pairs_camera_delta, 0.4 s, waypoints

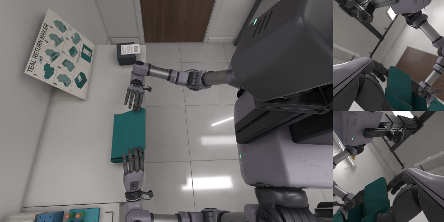R -148 -7 787, -17 96 -21, 31 -15 -94, 54, tips 16 16 125, 24 84 126, 5 87 125, -14 87 122, -36 86 110. L -136 188 707, -26 -79 56, -32 61 72, 76, tips 15 -1 124, 25 -92 125, 5 -93 125, -15 -93 121, -38 -92 108. Base. Camera 1667, 3 -40 -91

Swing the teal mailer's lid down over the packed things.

R: position x=-2 y=-10 z=-55 rotation rx=+8.0 ry=+12.9 rz=+2.0 grip=+35 thumb thumb_x=-1 thumb_y=-21 thumb_z=-1 index index_x=+1 index_y=+14 index_z=-1 middle middle_x=+0 middle_y=+12 middle_z=+0 ring ring_x=-1 ring_y=+12 ring_z=+0 little little_x=-3 little_y=+10 little_z=-4 | L: position x=+0 y=-1 z=+1 rotation rx=+0.1 ry=+0.1 rz=+0.0 grip=+2 thumb thumb_x=+1 thumb_y=+1 thumb_z=+0 index index_x=+0 index_y=+0 index_z=+0 middle middle_x=+0 middle_y=-1 middle_z=+0 ring ring_x=+0 ring_y=-1 ring_z=+0 little little_x=+0 little_y=+0 little_z=+0 | base forward=+0 left=+0 turn_left=+0.0
